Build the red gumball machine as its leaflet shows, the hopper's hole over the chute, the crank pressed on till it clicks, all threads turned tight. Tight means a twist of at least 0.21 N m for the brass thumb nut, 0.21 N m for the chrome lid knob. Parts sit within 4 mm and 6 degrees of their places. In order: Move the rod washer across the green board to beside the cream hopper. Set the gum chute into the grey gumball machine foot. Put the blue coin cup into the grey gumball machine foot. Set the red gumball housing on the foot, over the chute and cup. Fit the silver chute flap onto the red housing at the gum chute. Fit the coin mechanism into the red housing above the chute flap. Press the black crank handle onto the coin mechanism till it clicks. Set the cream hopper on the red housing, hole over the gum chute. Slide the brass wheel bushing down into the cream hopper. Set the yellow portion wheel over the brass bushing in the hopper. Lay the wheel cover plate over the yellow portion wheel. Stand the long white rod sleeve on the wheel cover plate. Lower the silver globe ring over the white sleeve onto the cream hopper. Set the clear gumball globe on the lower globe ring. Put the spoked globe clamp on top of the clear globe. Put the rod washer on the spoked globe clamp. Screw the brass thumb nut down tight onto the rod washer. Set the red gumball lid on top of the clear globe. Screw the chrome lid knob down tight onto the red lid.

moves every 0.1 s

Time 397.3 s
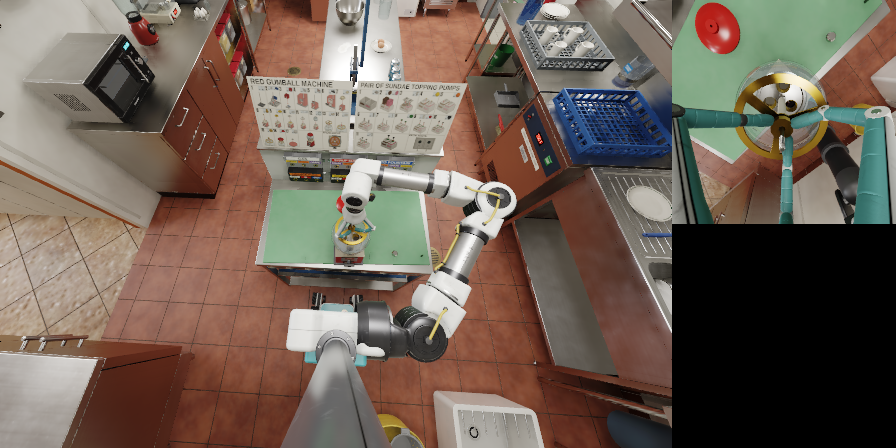C566 R518707337501600498519498402024t500479667i514509666m488513666e603631325

Rt500498500i502501500m498501500
Rt500498500i502501500m497501500
Rt500497500i502501500m497501500
Rt500498500i504502501m496500501
Rt500500501i504502501m496499501
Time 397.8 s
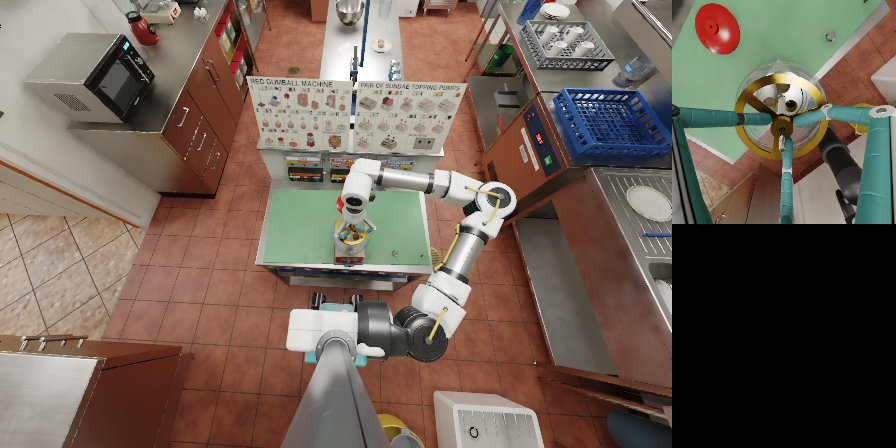C566 R518707337502600498518498402032t500475667i517511666m483515666e603631325

Rt500501500m496498501
R498490499i502500501
R498472499
R498457500500499500500t500499500
